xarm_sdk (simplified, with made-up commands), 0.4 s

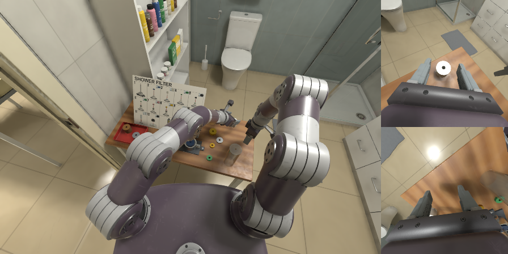R 432 -321 90, 0 0 -100, -77 64 0, 64. L 570 -258 82, 45 -65 -62, -82 -57 0, 64. Base. Head 0 56. Camera 15 -3 815, 56 0 -83, 0 -100 0
right.set_servo_cartesian([432.2, -320.9, 90.3, -179.8, 0.1, -130.0])
right.set_gripper_position(576)
left.set_servo_cartesian([570.2, -257.9, 82.1, 179.9, -51.8, -55.4])
left.set_gripper_position(577)
base.move(0.0, 0.0, 0.0)
head.move(-0.1, 56.0)

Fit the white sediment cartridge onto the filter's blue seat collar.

right.set_servo_cartesian([432.0, -320.7, 90.5, -179.9, 0.1, -130.0])
left.set_servo_cartesian([571.4, -259.4, 79.7, 180.1, -52.4, -55.3])
head.move(0.0, 55.9)
